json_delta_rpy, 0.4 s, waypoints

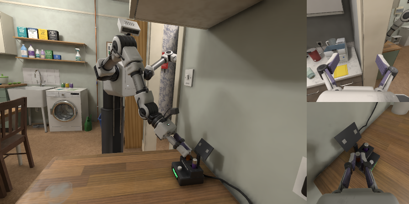R 748 -411 989, 85 -8 -52, -11 -99 -2, 13. L 544 280 1319, 55 -83 -7, -83 -54 -12, 96. Camera 889 -868 1257, -53 83 -20, 84 54 5

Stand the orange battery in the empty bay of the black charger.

{"right": {"position": {"x": -0.2, "y": 0.3, "z": -6.5}, "grip": 0.00}, "left": {"position": {"x": 0.0, "y": 0.1, "z": 0.0}}}
